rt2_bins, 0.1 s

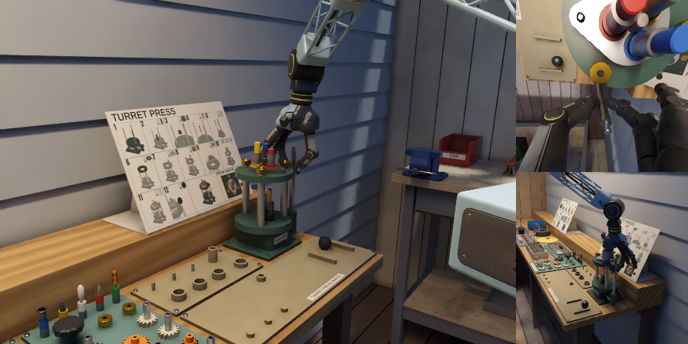R 940 -86 205, 9 4 -99, 88 46 10, 7, tips 0 -16 175, 30 98 175, 0 14 177, -30 95 176. Camera -99 604 488, 85 -47 -24, -48 -88 2

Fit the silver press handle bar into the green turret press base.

0 128 128 125 128 128 128 255 128 128 128 128 128 128 128 128 128 128 128 128
